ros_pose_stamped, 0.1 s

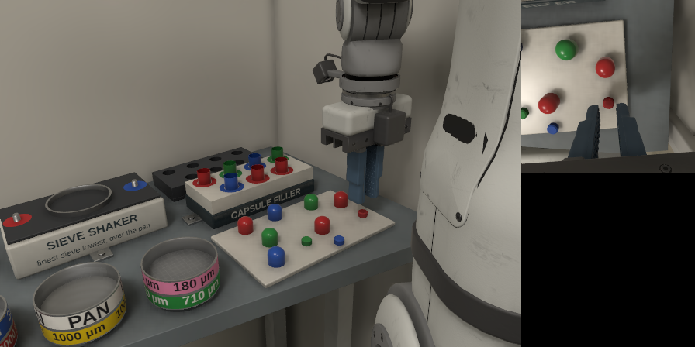R 327 -169 46, 0 0 -100, 3 -100 0, 16. Camera -38 210 305, 78 -47 -41, -54 -84 -5
pose: {position: {x: 0.3266, y: -0.1691, z: 0.0455}, orientation: {x: -1.000, y: -0.016, z: 0.002, w: 0.001}}
gripper: {position: 0.0162}

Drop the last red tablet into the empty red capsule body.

pose: {position: {x: 0.3266, y: -0.1691, z: 0.0343}, orientation: {x: -1.000, y: -0.016, z: 0.002, w: 0.000}}
